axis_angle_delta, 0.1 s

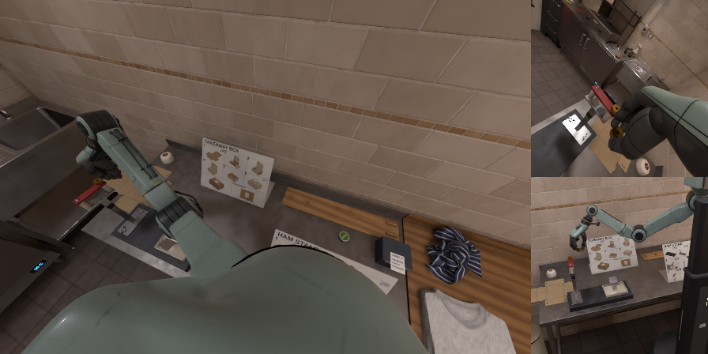R 238 734 379, 4 2 -100, -30 95 1, 17, tips 20 35 149, 31 70 150, 8 72 149, -14 51 67. Base. Head 24 53. Camera 98 31 913, 55 24 -80, 41 -91 0

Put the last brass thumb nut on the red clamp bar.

position: -4.5 2.9 0.6; rotation: 0.37 0.93 -0.05 0.9; gripper: 0.2; thumb: 0.2 1.6 -0.4; index: -0.2 -0.8 -0.3; middle: 0.0 -0.6 -0.2; ring: 0.0 0.0 0.0
